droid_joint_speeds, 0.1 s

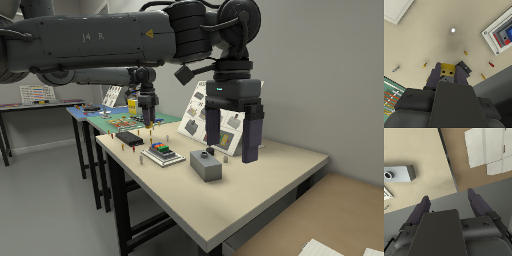R joints -21 -8 24 123 6 -101 -23, 268 -369 155, 0 0 -100, -14 -99 0, 94. L joints -3 -5 9 96 -68 -95 4, 375 205 92, 1 1 -100, -81 -59 -1, 35. Torso joints 670. Base. Camera 2 -600 280, 59 77 -25, 79 -61 -2

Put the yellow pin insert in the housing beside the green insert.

[-0.01, 0.00, 0.00, 0.00, 0.00, 0.00, 0.00, 0.00, -0.07, 0.10, -0.72, 0.03, 0.01, 0.06, 0.17, 0.73, 0.000, 0.000, 0.000, 0.00]
